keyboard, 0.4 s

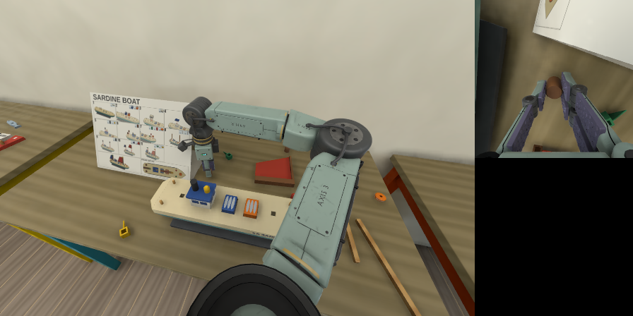R -111 488 437, 0 100 0, -11 0 99, 22. Base. Head 12 44. Camera 1334, 0 70 72, 100 0 0

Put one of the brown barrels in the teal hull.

> a26 r58 s28 q4 x22
